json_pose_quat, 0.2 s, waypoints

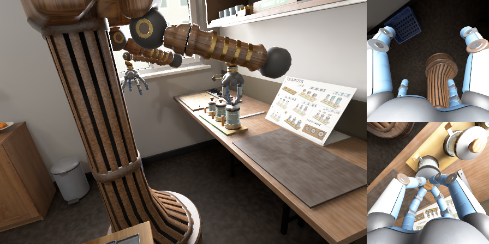R 615 -82 183, 0 0 -100, 99 -12 0, 20, tips 0 -20 177, 21 -3 177, 3 20 177, -18 2 176. L 267 687 209, 0 0 -100, 100 7 0, 195, tips 0 110 179, 110 0 179, 0 -110 179, -110 0 179. Base. Camera -200 -908 570, 45 80 -39, 84 -52 -12
{"right": {"position": [0.615, -0.082, 0.183], "rotation": [0.001, -0.747, -0.664, 0.001], "gripper": 0.020, "thumb": [0.000, -0.020, 0.177], "index": [0.021, -0.003, 0.177], "middle": [0.003, 0.020, 0.177], "ring": [-0.018, 0.002, 0.176]}, "left": {"position": [0.267, 0.687, 0.209], "rotation": [0.001, -0.680, -0.733, -0.001], "gripper": 0.195, "thumb": [0.000, 0.110, 0.179], "index": [0.110, 0.000, 0.179], "middle": [0.000, -0.110, 0.179], "ring": [-0.110, 0.000, 0.179]}, "base": [0.000, 0.000, 0.000]}

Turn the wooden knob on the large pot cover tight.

{"right": {"position": [0.614, -0.082, 0.183], "gripper": 0.007, "thumb": [0.000, -0.021, 0.177], "index": [0.022, -0.003, 0.177], "middle": [0.003, 0.021, 0.177], "ring": [-0.019, 0.002, 0.176]}, "left": {"position": [0.267, 0.688, 0.209]}}
